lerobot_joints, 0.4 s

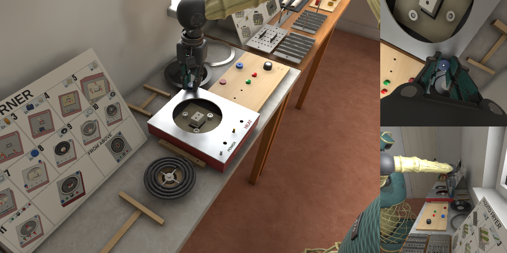R joints 123 42 57 102 -68 -76 -54, 750 -213 82, 0 0 -100, 97 24 0, 22. Torso joints 465. Camera 355 396 664, 37 -57 -74, -83 -56 1
{"j1.pos": 122.6, "j2.pos": 42.5, "j3.pos": 56.7, "j4.pos": 101.8, "j5.pos": -68.2, "j6.pos": -76.3, "j7.pos": -54.2, "grip.pos": 19, "t1.pos": 464.6}

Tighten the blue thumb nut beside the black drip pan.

{"j1.pos": 126.6, "j2.pos": 40.2, "j3.pos": 50.8, "j4.pos": 101.8, "j5.pos": -64.9, "j6.pos": -72.6, "j7.pos": -6.3, "grip.pos": 11, "t1.pos": 463.6}
